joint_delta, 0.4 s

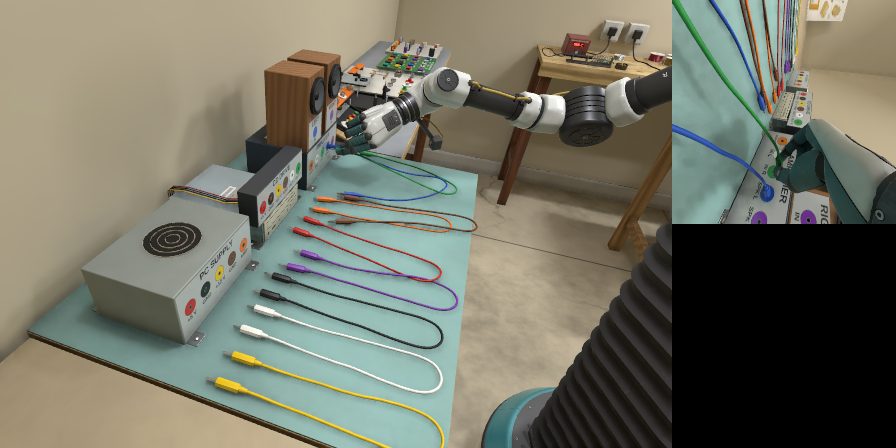R joints 25 38 76 71 -44 -103, 635 -467 67, 76 -33 -56, 44 90 7, 0, tips 14 36 124, 16 58 125, 6 45 64, -10 42 57, -22 42 52. Torso joints 338. Base. Camera 776 351 464, -13 -80 -59, -99 12 6

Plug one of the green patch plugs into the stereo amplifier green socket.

R530482447510498454499t502507498i501492498m500500500l501499499 B500500500
